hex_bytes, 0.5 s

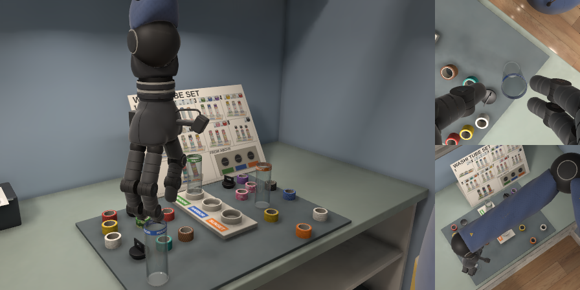R -95 279 583, 0 100 0, -35 0 -94, 52, tips 0 -38 176, 15 36 178, -15 37 179. Base. Camera 442, 0 29 96, 100 -1 0

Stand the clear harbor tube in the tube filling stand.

7BC84C81C812801792A848008008008008008008007F37FA800800800
